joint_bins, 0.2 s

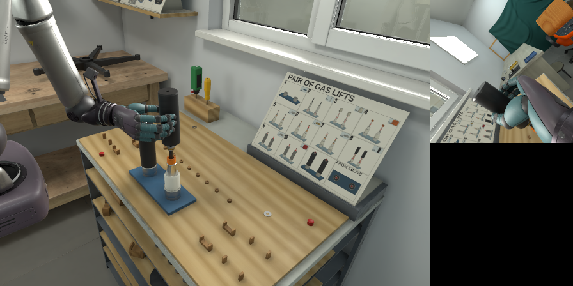R joints -20 26 -2 139 76 -84 75, 453 -97 300, 94 -33 -2, -33 -94 0, 44, tips 14 16 124, 21 75 125, 4 76 125, -13 76 122, -28 72 109. Torso joints 718. Base. Camera 101 -680 629, 57 64 -52, 77 -64 5

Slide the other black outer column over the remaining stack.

128 146 129 126 127 125 145 77 128 128 128 128 128 128 128 128 128 128 128 128 128 128 128 128 128 128 128
